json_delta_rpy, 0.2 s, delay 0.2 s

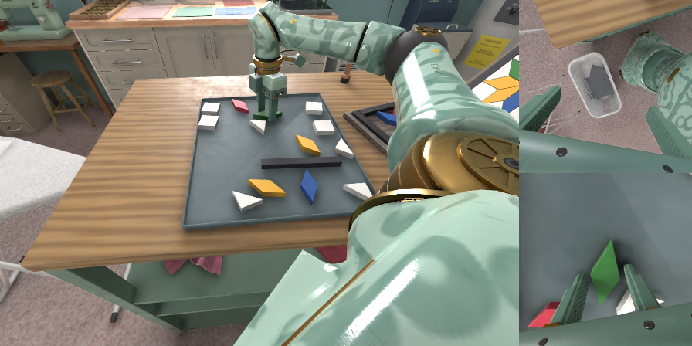R 480 -496 959, 0 0 -100, -94 33 0, 48. L 385 76 1160, 1 -1 -100, -97 -26 0, 110. Base. Head -50 48. Camera 142 -61 1310, 43 -51 -74, -77 -64 0

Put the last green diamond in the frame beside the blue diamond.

{"right": {"position": {"x": 0.3, "y": -0.1, "z": 0.0}, "rotation": {"roll": -0.3, "pitch": 0.0, "yaw": 0.0}, "grip": 0.13}}
